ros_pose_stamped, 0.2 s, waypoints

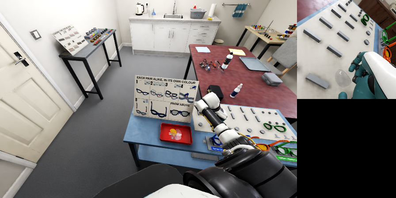R 289 -644 28, 0 1 -100, -54 -84 -1, 30, tips 16 16 107, 16 78 107, 6 44 74, -10 40 66, -21 39 60. Base. Head -23 47. Camera 64 -38 714, 63 -26 -73, -39 -92 0
pose: {position: {x: 0.2888, y: -0.6442, z: 0.0282}, orientation: {x: -0.960, y: 0.280, z: 0.000, w: 0.006}}
gripper: {position: 0.0302}
thumb: {thumb_x: 0.0164, thumb_y: 0.0155, thumb_z: 0.1071}
index: {index_x: 0.0162, index_y: 0.0778, index_z: 0.1072}
middle: {middle_x: 0.0060, middle_y: 0.0437, middle_z: 0.0744}
ring: {ring_x: -0.0096, ring_y: 0.0404, ring_z: 0.0662}
little: {little_x: -0.0208, little_y: 0.0394, little_z: 0.0596}
base: {forward: 0.0000, left: 0.0000, turn_left: 0.000}
head: {pan: -0.400, tilt: 0.822}

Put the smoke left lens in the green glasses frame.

pose: {position: {x: 0.2869, y: -0.6477, z: 0.0244}, orientation: {x: -0.956, y: 0.295, z: 0.001, w: 0.002}}
thumb: {thumb_x: 0.0165, thumb_y: 0.0155, thumb_z: 0.1073}
index: {index_x: 0.0162, index_y: 0.0779, index_z: 0.1071}
middle: {middle_x: 0.0060, middle_y: 0.0437, middle_z: 0.0745}
ring: {ring_x: -0.0097, ring_y: 0.0401, ring_z: 0.0654}
little: {little_x: -0.0209, little_y: 0.0389, little_z: 0.0592}
